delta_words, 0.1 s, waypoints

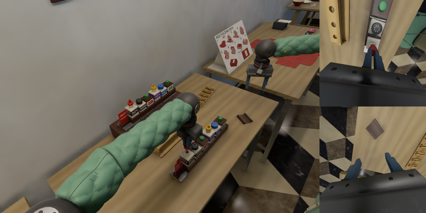R 452 625 860, 0 100 0, -97 0 23, 70. L 56 645 521, 0 100 -1, 73 0 -68, 8. Camera 807, -6 64 77, 100 9 0

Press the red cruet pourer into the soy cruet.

R right 1 tipaway 0 L down 10 tipaway 0 close 8
